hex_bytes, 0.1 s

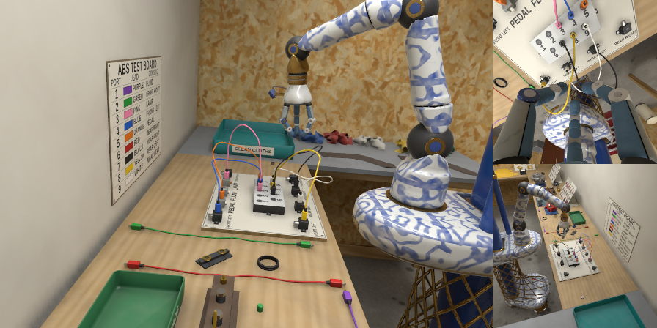R 182 250 1128, 12 99 1, 90 -11 42, 27, tips 0 -22 147, 19 11 147, -18 10 147. Base. Camera 516, 2 31 95, 100 -8 0

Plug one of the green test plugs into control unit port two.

75B76D7FC7D57E263CCFC800800800800800800800800800800800800
